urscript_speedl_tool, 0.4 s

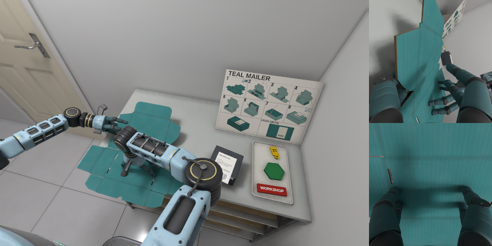R -201 734 353, 0 100 1, -97 0 26, 112, tips 18 -67 131, 19 66 131, -19 66 131, -19 -67 131. L -287 676 521, 95 30 -5, 26 -89 -38, 58, tips 18 37 131, 19 -38 131, -19 -41 131, -19 36 131. Base. Camera 1548, -1 78 63, 100 1 0

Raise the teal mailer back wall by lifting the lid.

speedl(in_tool([0.003, 0.000, -0.004, 0.02, -0.21, -0.01]), a=5) # right
rq_move(21) # right
set_thumb([0.002, 0.005, 0.000]) # right
set_index([0.000, 0.000, 0.000]) # right
set_middle([0.000, -0.003, 0.000]) # right
set_ring([0.000, 0.000, 0.000]) # right
speedl(in_tool([-0.033, 0.036, -0.020, -0.03, -0.09, 0.81]), a=5) # left
rq_move(157) # left
set_thumb([0.000, -0.025, -0.002]) # left
set_index([0.000, 0.039, -0.006]) # left
set_middle([0.000, 0.028, -0.003]) # left
set_ring([0.000, -0.040, -0.005]) # left
set_base([0.000, 0.000, 0.000])
